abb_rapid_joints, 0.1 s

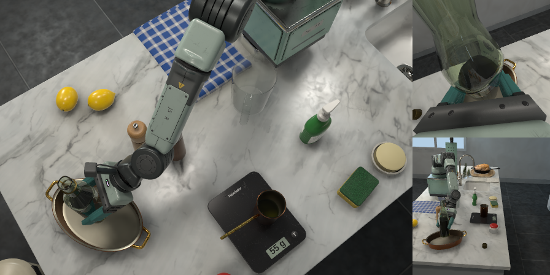R joints -28 70 -6 66 -92 27 -58, 729 182 135, 79 -19 -58, -23 -97 0, 68. Camera 633 513 1037, -23 -31 -92, -81 59 1
MoveAbsJ [-27.9,69.9,-6.1,66.2,-91.7,26.9,-57.6], vmax, fine, tool0;
g_MoveTo 68.2;

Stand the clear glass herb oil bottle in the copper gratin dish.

MoveAbsJ [-28.0,70.5,-6.3,65.6,-91.9,27.0,-57.7], vmax, fine, tool0;
g_MoveTo 58.4;
